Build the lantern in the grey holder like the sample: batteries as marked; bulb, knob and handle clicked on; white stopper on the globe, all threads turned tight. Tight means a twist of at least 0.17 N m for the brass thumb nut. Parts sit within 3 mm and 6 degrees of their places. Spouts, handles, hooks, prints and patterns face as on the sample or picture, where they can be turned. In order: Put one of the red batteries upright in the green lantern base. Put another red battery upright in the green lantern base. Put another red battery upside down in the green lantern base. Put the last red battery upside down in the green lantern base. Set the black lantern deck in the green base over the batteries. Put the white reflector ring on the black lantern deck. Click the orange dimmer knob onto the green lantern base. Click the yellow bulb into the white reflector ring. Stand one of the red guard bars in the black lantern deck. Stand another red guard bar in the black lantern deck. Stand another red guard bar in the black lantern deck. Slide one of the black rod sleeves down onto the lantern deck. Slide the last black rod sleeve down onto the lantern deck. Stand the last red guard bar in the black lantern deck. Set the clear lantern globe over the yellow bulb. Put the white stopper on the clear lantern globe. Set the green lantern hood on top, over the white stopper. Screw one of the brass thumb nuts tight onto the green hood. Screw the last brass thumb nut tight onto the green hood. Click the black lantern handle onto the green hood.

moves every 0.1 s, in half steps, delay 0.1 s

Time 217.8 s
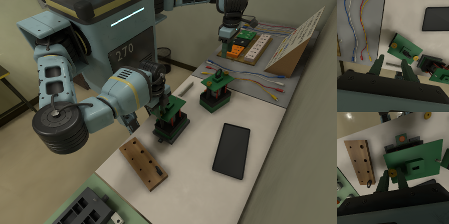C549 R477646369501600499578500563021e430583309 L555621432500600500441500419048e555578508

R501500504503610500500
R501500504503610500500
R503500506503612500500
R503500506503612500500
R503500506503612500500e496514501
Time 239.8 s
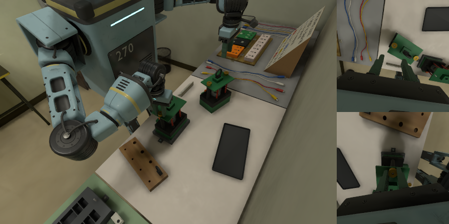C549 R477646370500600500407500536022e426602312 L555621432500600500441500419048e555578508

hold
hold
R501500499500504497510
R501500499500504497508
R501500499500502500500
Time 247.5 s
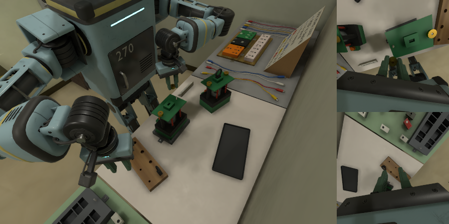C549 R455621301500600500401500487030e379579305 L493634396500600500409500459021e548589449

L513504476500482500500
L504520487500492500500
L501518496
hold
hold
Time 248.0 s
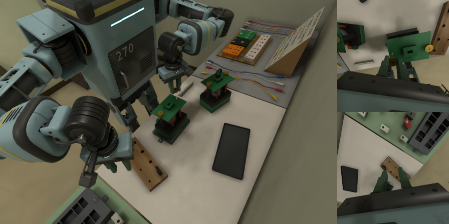C549 R455621301500600500401500487030e379579305 L494637393500600500413500451021e547590448

hold
L501516501
L503532500
L503536500
L503530500
L501524501
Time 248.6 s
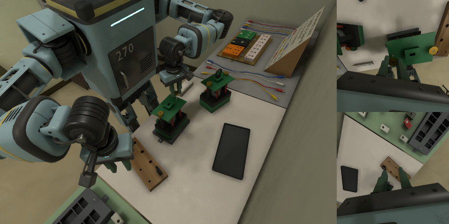C549 R455621301500600500401500487030e379579305 L495643393500600500413500452021e547594449

L500518500
L500516500
L500514500
L500510500
hold
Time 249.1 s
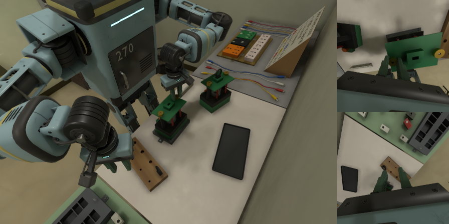C549 R455621301500600500401500487030e379579305 L495647393500600500413500452021e546596450

hold
hold
hold
hold
L500506500500518500500
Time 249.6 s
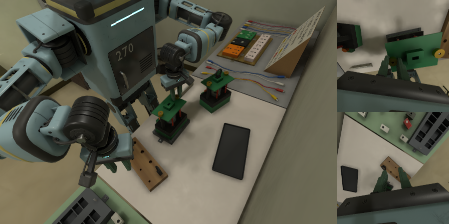C549 R455621301500600500401500487030e379579305 L495647393500600500413500452021e546596450

L500506500500542500500
L500506500500570500500
L500506500500592500500
L500506500500604500500e506478497
L503506500500606500500
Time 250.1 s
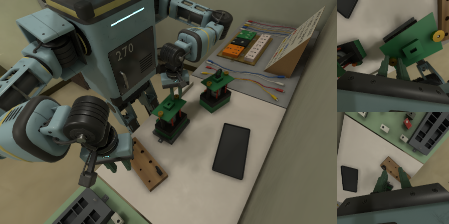C549 R455621301500600500401500487030e379579305 L495647393500600500400500506021e547592449

L503506500500606500500
L503506500499606499500
L503506500499604499500
L503506500500604500500
L503506500500606500500
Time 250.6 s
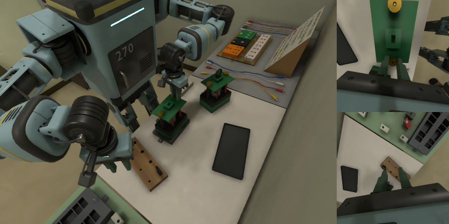C549 R455621301500600500401500487030e379579305 L495647393500600500448500586021e548588449

L504506499499606499500e501478496
L504506499499606499500
L504506499499606499500
L503506497499606499500
L503506497499604499500
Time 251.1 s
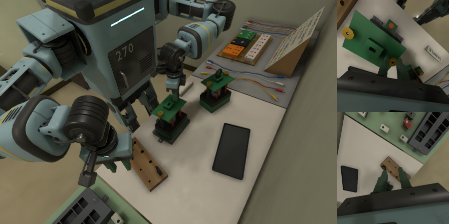C549 R455621301500600500401500487030e379579305 L495647393499600500542500591021e548583448

L503506497500604500500
L503506497500606500500
L503506497499606499500
L501506496499606499500e499484496
L501506496500606500500
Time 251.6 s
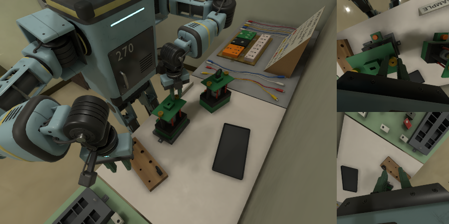C549 R455621301500600500401500487030e379579305 L495647393500600501598500517021e548579447

L501504496500602500500
L501504496499582501500
L501504496499558501500
L501504499500530500500
hold
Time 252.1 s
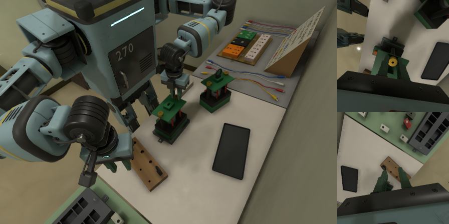C549 R455621301500600500401500487030e379579305 L495647393500600501585500447021e548578447

hold
L501504499500498500510
L501504499500480500500
L501502499500456500500
L500500500500426500500
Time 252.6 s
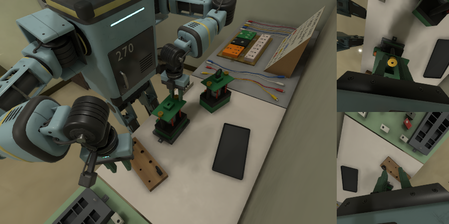C549 R455621301500600500401500487030e379579305 L495647393500600501589500455031e548578447

L499500501500404500500e501506501
L500500500500394500500
L500500500500390500500
L500500500500388500500
L500500500500390500500
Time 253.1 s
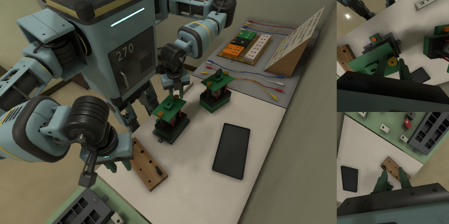C549 R455621301500600500401500487030e379579305 L495647393500600500590500544031e548582448

L500502500500390500500e499510501
L499500499500390500500
L499500499500390500500
L500502500500388500500
L500502500500388500500
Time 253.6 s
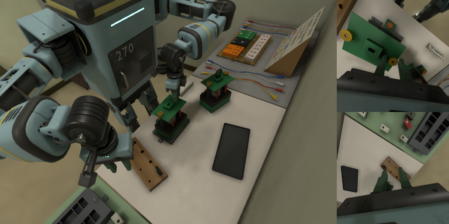C549 R455621301500600500401500487030e379579305 L495647393500600500510500600031e548586448

L500500500500390500500
L500500500500390500500e499512501
L500500500500390500500
L500500500501390501500
L500500500501390501500
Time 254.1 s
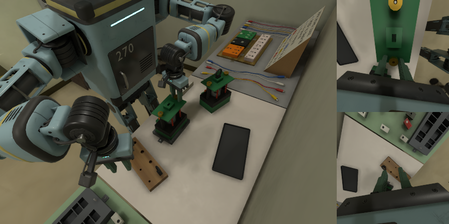C549 R455621301500600500401500487030e379579305 L495647393500600500420500560031e547590449

L500500500500390500500
L500500500500390500500e497516503
L500500500500388500500
L500500500500388500500
L500502500500390500500
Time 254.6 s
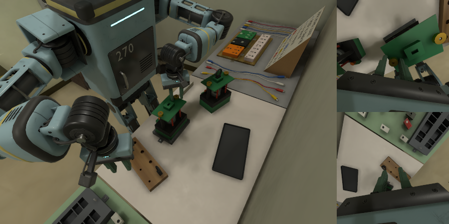C549 R455621301500600500401500487030e379579305 L495647393500600500407500462031e546596450

L500500500500390500500
L500500500500390500500e494520503
L500500500500390500500
L500500500500390500500
L500500500500394500500
